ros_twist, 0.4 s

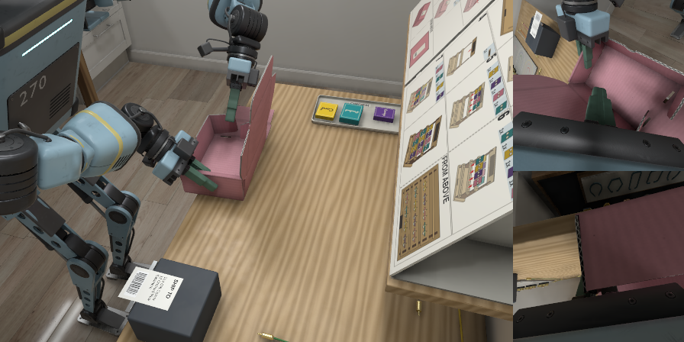R 548 -101 41, 78 2 -63, -3 100 0, 9. L 553 30 128, -3 -66 -75, -29 72 -63, 0. Base. Camera 838 -690 682, -22 69 -69, 96 27 -3

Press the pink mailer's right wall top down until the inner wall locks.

right_twist: {linear: {x: 0.000, y: 0.000, z: 0.000}, angular: {x: 0.00, y: 0.00, z: 0.00}}
right_gripper: {position: 0.000}
left_twist: {linear: {x: 0.045, y: -0.223, z: -0.055}, angular: {x: 0.19, y: -0.45, z: -0.24}}
left_gripper: {position: 0.000}
cmd_vel: {linear: {x: 0.000, y: 0.000}, angular: {z: 0.000}}
